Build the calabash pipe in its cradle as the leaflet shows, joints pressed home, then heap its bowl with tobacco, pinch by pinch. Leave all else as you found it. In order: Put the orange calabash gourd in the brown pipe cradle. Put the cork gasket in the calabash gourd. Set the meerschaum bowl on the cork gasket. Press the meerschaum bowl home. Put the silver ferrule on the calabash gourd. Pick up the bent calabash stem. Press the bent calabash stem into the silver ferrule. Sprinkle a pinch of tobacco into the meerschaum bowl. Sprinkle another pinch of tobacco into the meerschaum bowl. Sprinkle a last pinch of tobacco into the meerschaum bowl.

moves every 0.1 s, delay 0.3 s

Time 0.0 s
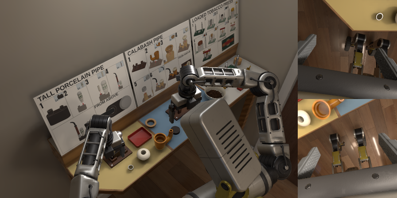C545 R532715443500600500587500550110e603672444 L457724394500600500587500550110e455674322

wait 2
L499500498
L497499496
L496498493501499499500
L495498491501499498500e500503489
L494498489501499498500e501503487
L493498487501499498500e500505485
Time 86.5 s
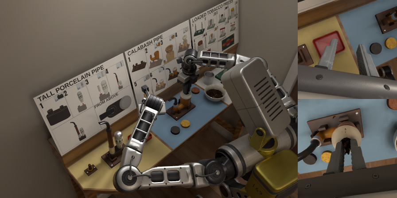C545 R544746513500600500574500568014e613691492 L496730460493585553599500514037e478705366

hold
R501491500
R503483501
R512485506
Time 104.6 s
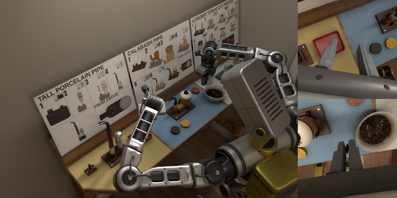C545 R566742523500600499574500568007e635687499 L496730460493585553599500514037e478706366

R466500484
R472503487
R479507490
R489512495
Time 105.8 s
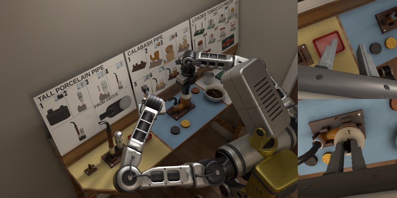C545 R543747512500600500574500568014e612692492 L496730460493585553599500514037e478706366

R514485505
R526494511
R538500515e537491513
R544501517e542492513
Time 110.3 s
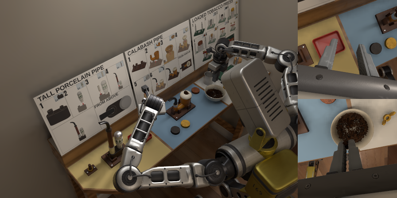C545 R584742531500600500574500567006e649687500 L496730460493585553599500514037e478706366

R488500494
R476500488
R466499484
R462499482
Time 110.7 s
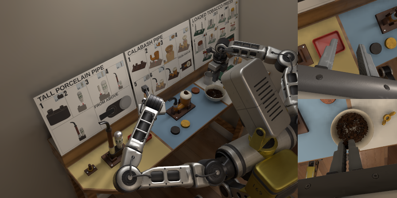C545 R583742531500600500574500567006e648687500 L496730460493585553599500514037e478706366

R460499481e465498493
R459499481e463499491
R459498481e464500489
R461500480e464503488
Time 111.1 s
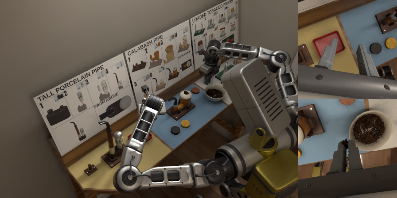C545 R570742525500600500574500567006e638687499 L496730460493585553599500514037e478705366

R464501482e467505488
R469503485e471506489
R481509491
R492514497500500501508
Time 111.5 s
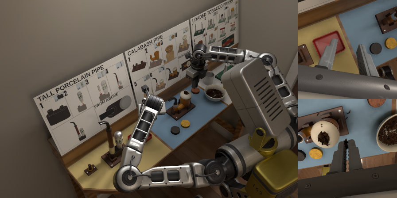C545 R553742516500600500574500567006e621687495 L496730460493585553599500514037e478706366

R498510500
hold
hold
hold
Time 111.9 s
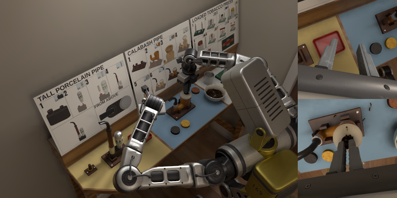C545 R544745512500600500574500567015e613690492 L496730460493585553599500514037e478705366

hold
R503491501
R508484501500500500509
R522485502
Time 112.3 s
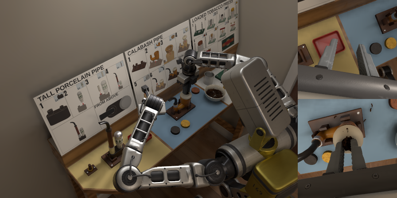C545 R544746512500600500574500567014e613690492 L496730460493585553599500514037e478705366

R537492503500500500512
R548495505
R553496505500500499510e552489509
R554496505e553491505
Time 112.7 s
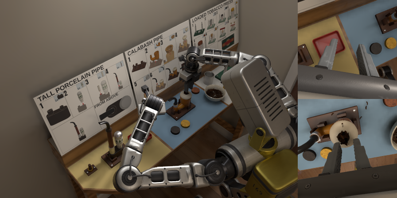C545 R548741513500600500574500567023e618687493 L496730460493585553599500514037e478705366

R554496505499500500510e553495502
R555496505e552498500
R553495505499500499506
R544496504500500499500
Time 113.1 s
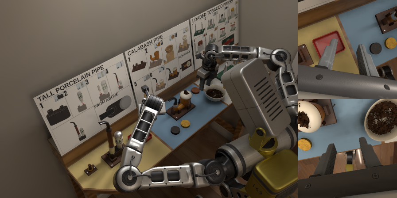C545 R570739515500600501574500567044e640683497 L496730460493585553599500514037e478705366

R532498503
R517499501
hold
hold
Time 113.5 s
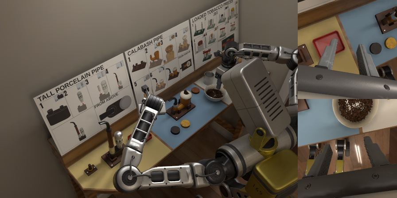C545 R592738517499600500574501567060e662683497 L496730460493585553599500514037e478705366

hold
hold
hold
hold
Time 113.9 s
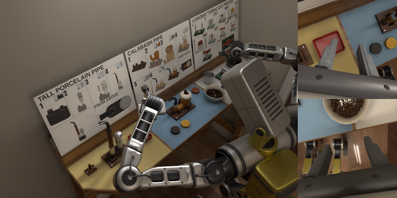C545 R596737517500600500574500567060e665684496 L496730460493585553599500514037e478705366

hold
hold
hold
hold
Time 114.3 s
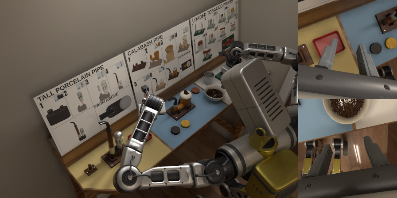C545 R596737517500600500574500567060e665684496 L496730460493585553599500514037e478705366

hold
hold
hold
hold
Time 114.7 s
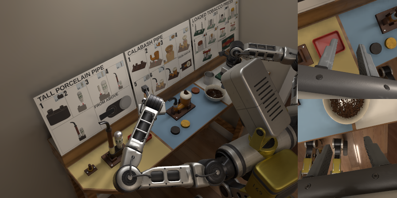C545 R596737517500600500574500567060e665684496 L496730460493585553599500514037e478705366

done
